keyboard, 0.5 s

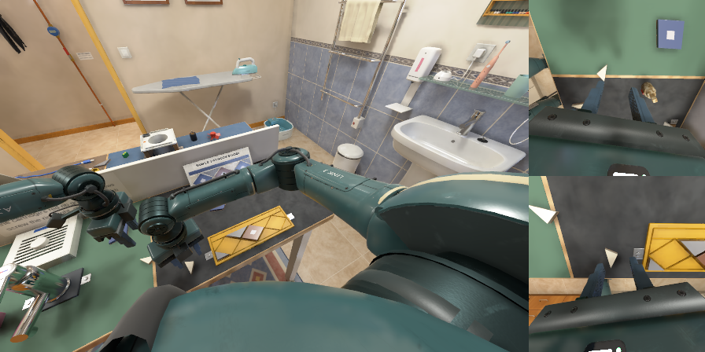R -213 511 202, 1 100 1, 75 -1 66, 44. L -373 465 246, 0 100 -1, -26 1 96, 45. Base. Camera 1407, 0 69 72, 100 0 0

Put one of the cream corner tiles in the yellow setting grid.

R> a5 f1 s3 e1
